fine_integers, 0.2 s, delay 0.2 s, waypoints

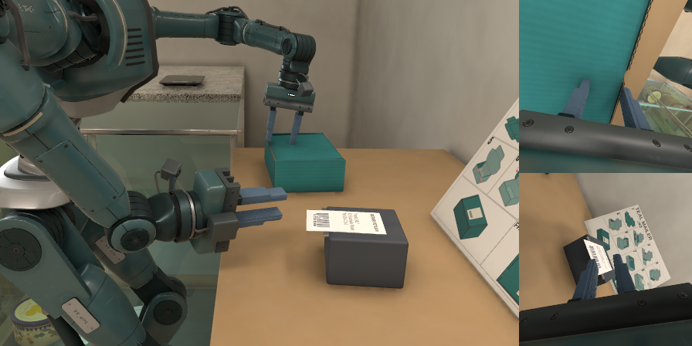R 354 -350 931, 93 36 -6, 15 -22 96, 24. L 433 112 907, -16 1 -99, -99 4 16, 46. Base. Camera 260 -1001 1204, 10 94 -32, 99 -11 1
35372,-35041,93097,12895,14279,16093,2414,43258,11234,90711,20973,-21815,-1879,4569,0,0,0

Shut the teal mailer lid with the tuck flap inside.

36046,-36346,90702,10568,15972,14315,2414,43163,11271,90152,20953,-21799,-1956,4600,-11,-6,-2
